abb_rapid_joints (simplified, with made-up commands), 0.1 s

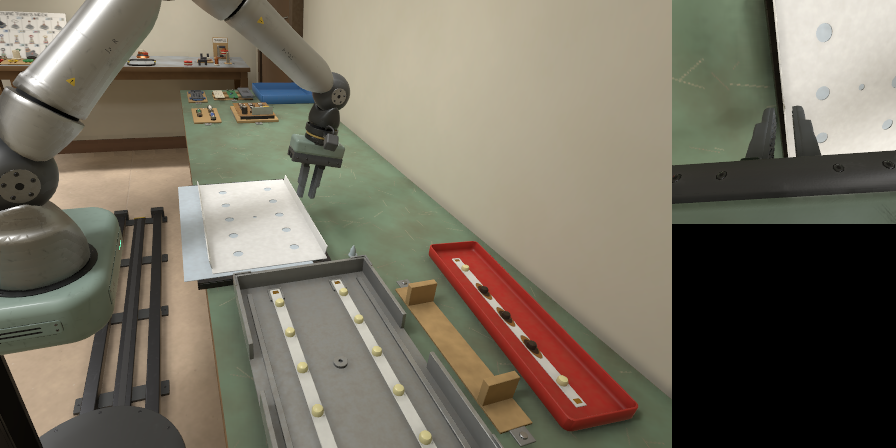R joints -24 37 -12 94 12 62 97, 530 146 53, -20 0 -98, -98 1 20, 16. Torso joints 440. Base. Camera 278 -699 461, 32 82 -48, 94 -33 6
MoveAbsJ [-24.0,37.0,-12.3,94.0,11.7,61.6,97.1], v10, fine, tool0;
g_MoveTo 16.4;
Set_torso [439.7];
Set_base [0.0,0.0,0.0];

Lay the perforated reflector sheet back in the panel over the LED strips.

MoveAbsJ [-23.9,37.8,-12.2,94.6,12.0,60.3,96.9], v40, fine, tool0;
